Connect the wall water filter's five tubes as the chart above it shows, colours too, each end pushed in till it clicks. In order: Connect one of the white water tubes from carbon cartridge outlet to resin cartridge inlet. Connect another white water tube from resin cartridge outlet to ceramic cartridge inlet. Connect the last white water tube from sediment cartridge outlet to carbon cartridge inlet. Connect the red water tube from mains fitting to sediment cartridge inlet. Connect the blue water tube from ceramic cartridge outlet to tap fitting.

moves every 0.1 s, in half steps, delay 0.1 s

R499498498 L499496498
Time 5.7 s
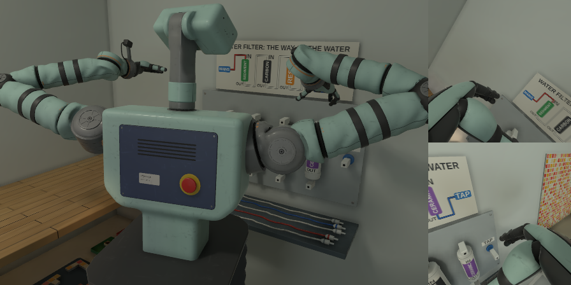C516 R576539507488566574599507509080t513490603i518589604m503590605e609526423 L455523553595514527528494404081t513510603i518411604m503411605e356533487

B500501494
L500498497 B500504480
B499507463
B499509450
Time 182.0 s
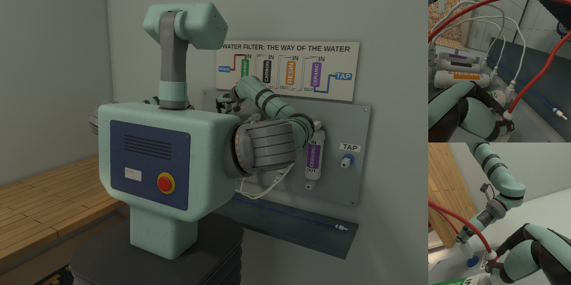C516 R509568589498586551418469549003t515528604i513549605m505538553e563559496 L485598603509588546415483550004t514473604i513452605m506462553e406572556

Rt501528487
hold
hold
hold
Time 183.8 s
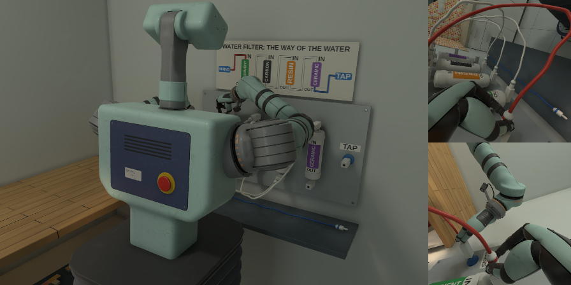C516 R509568589498586551419469549004t513527604i513549605m505538553e563560496 L485599603509588546415483550004t514473604i513452605m506462553e406572556

hold
hold
R506498503t503532484i507469482 L503496505t502469485i507530482
R507500508t503533482i507468480 L503496510501500502500t502468483i507531480
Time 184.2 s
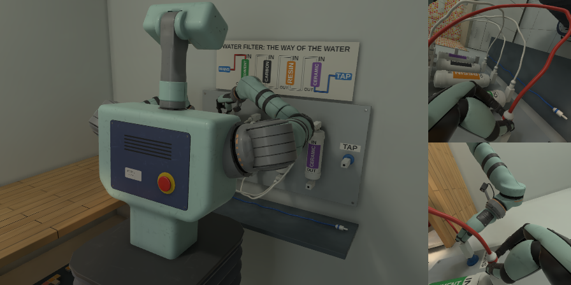C516 R510568589498586551419469549004t513527604i513549605m505538553e563560496 L485598604509588546415483550004t514473604i513452605m506462553e407572556

R510500510504500502500t503534482 L504498511503500505500t502467483i507532480
R514502513505500509500 L508500514505500509500t502468483
R514504513509500516500 L509502516509500516500
R515504514512502521500 L511502515514500520500
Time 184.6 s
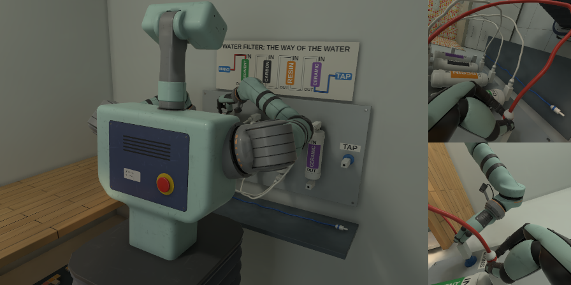C516 R510568590493583555420462547004t514527604i514549605m505538553e563563496 L485598604504587549417475550003t515472604i514451605m506462553e410570558

R517504513514502524500 L511502515516500523500
R517504513512500521500 L509502516512500521500
R512504514501500502500 L505500513501498502500
R508502514490502483500t502534482 L501498513490498483500
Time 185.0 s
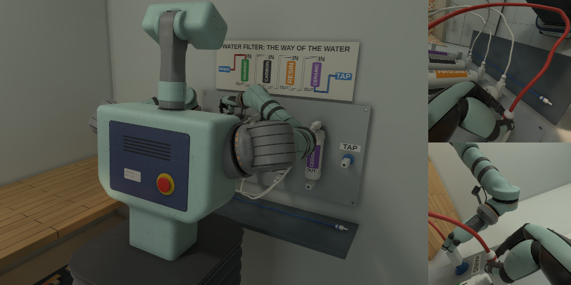C516 R511568591484579560425451544003t514527604i514549605m505538553e564568494 L486598605495584554420464548003t516472604i514451605m506462553e412568559

R504500511485502474500 L499498514485500474500
R505500509485500474500 L500498512485500474500
R502498503490500483500 L500498504491498484500
R500496496 L501498497t500469484
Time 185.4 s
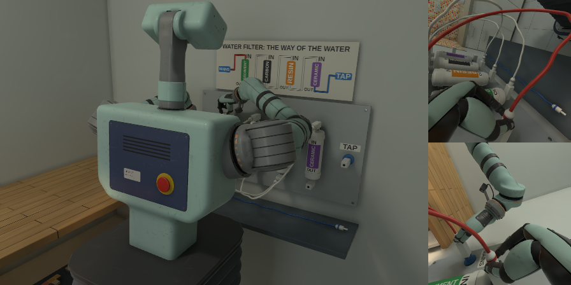C516 R510568591497585552419467548004t515527604i514548605m505538553e562561497 L486598605509588546416482551003t515472604i514451605m506462553e410571558

R500496493 L502496496
hold
hold
hold
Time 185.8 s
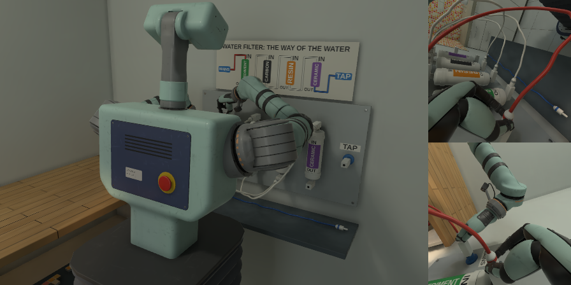C516 R510568591498586552418469549004t514527604i514548605m505538553e562560497 L486598605509589546416482550003t514473604i514452605m506462553e408571557

hold
R499496494t503527488i505475487 L500496496t500476490i505526486
R498496492t501510497i502491497 L499496494t500491498i502510497
Rt500499500i500501500 Lt500501500i500499500
Rt500499500i500501500 Lt501501500
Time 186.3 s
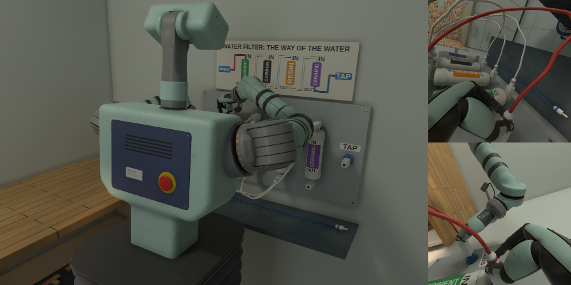C516 R510569591498586552418469549005t513526605i514549605m505538553e563560496 L486598605509589546415482550005t514474604i514451606m506462553e407571557

Rt500498500i499501500 Lt500501499i499498499
R499494491i500502500 L499494494t501501499i500498499
R502486483t501495500i500505500m500500501 L497486488t500504500i500494500m500500501
R507478473500502500500t501490499i500511499m500499505 L493478481t500510500i500489500m500500502
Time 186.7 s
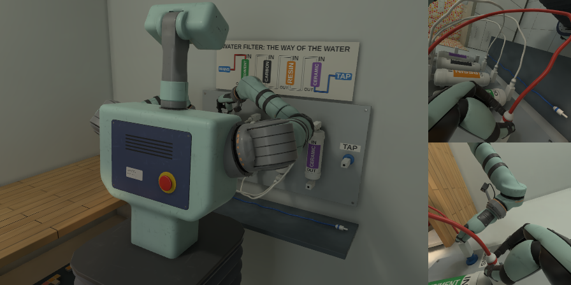C516 R510568590498586552418469549008t513524605i513551605m505538553e563559496 L486598604509589546415483550008t514476604i513449605m506462553e407571557

R516472456500504500500t500488500i500514500m500499504 L489474476500498500500t499512501i500486501m500502506
R526472441497508499500i499511500m500499506 L485476474502492499500i499490500m500502506
R540474429495516499500t499496500m500500505 L481480472501486497500t499505500m500501506
R551476417496522498500 L475486473501480497500m500500504
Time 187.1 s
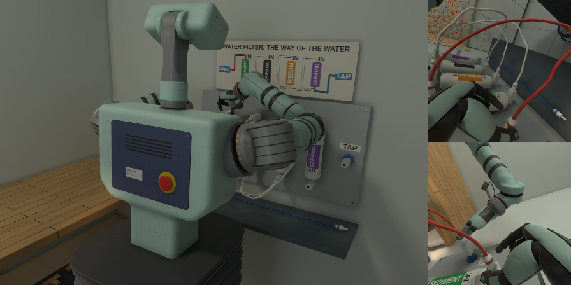C516 R514563580501586551421470553026t513512605i513565605m505537558e574557490 L482593600507588547413483547025t513487605i513435605m506464558e400568555

R557482411496524498500m500500503 L474490476502478499500i500499500m500499503e465500483
R560488412494522497500 L474496478502480499500e470500485
R563492413494520497500 L474502483501482497500
R564492415494520497500 L473504486501482497500
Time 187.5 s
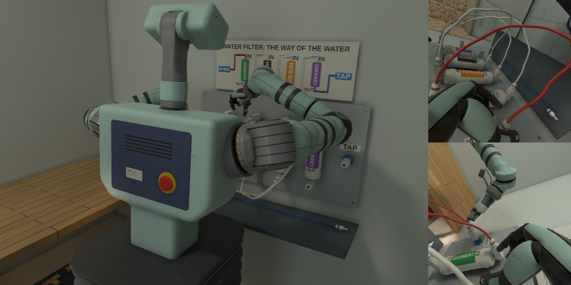C516 R527560561512587548431473567027t513512604i512566605m505537562e589554477 L476592595501587549407484532027t513488604i513434605m506463562e392567551

R565496416494518497500 L475506485502484499500
R566498415495516499500 L474508483502484499500
R569500416495516499500 L473508486502484499500
R570504418494518497500e541490411 L473510486500484500500
